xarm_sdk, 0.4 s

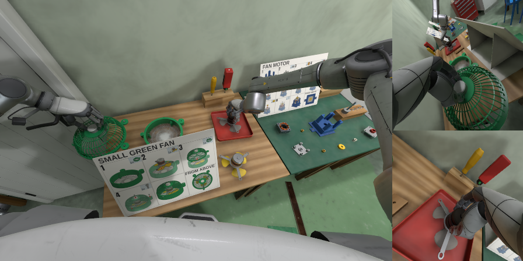R 682 -145 68, -1 -1 -100, 94 34 -1, 43, tips 14 21 134, 26 78 135, 6 83 135, -11 76 131. L 451 454 225, 1 0 -100, -35 94 0, 29, tips 15 -27 134, 25 -73 136, 7 -72 135, -11 -66 131. Base. Head 5 56. Camera 127 8 730, 56 4 -83, 8 -100 0
right.set_servo_cartesian([682.0, -145.1, 67.5, -179.3, 0.1, 109.9])
right.set_gripper_position(355)
right.move_thumb(13.7, 20.9, 134.1)
right.move_index(25.8, 77.7, 135.4)
right.move_middle(6.5, 83.1, 135.4)
right.move_ring(-10.9, 75.7, 131.1)
left.set_servo_cartesian([451.5, 454.2, 224.9, -179.8, 0.3, -159.8])
left.set_gripper_position(237)
left.move_thumb(14.8, -27.4, 133.6)
left.move_index(24.7, -73.1, 135.6)
left.move_middle(6.8, -72.0, 135.4)
left.move_ring(-11.0, -66.2, 131.3)
base.move(0.0, 0.0, 0.0)
head.move(4.7, 55.6)

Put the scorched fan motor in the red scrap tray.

right.set_servo_cartesian([681.8, -145.3, 69.0, -179.2, 0.1, 109.9])
right.set_gripper_position(388)
right.move_thumb(13.3, 18.7, 134.1)
right.move_index(25.2, 80.9, 135.4)
right.move_middle(6.1, 85.9, 135.5)
right.move_ring(-11.7, 78.6, 131.2)
left.set_servo_cartesian([451.7, 453.9, 225.3, -179.8, 0.3, -159.8])
left.set_gripper_position(117)
left.move_thumb(11.8, -64.6, 118.6)
left.move_index(22.2, -47.5, 126.4)
left.move_middle(6.6, -58.2, 129.7)
head.move(4.8, 55.5)
